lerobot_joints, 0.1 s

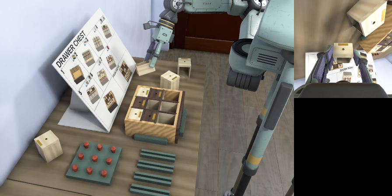R joints 86 104 -71 127 -48 68 8, 592 18 89, 13 55 -82, -58 71 39, 51. Torso joints 579. Base. Camera 171 885 720, 34 -68 -65, -89 -45 0
{"j1.pos": 86.1, "j2.pos": 104.2, "j3.pos": -70.5, "j4.pos": 126.6, "j5.pos": -47.5, "j6.pos": 67.6, "j7.pos": 7.8, "grip.pos": 42, "t1.pos": 578.5, "forward.pos": 0.0, "left.pos": 0.0, "turn_left.pos": 0.0}

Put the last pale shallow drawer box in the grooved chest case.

{"j1.pos": 80.4, "j2.pos": 109.5, "j3.pos": -77.1, "j4.pos": 117.7, "j5.pos": -36.4, "j6.pos": 72.6, "j7.pos": 26.0, "grip.pos": 34, "t1.pos": 579.0, "forward.pos": 0.0, "left.pos": 0.0, "turn_left.pos": 0.0}
